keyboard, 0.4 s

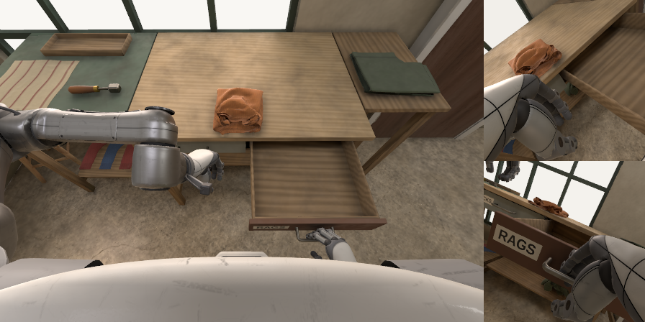R 215 666 100, -30 87 39, -6 -43 90, 32, tips 15 26 134, 25 77 136, 7 71 136, -11 71 131. L -80 530 248, 10 99 -13, -32 -9 -94, 26, tips 15 -29 134, 25 -72 135, 6 -72 135, -11 -72 131. Base. Head 0 59. Camera 1387, 0 86 51, 100 0 0

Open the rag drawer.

R> s9 x15
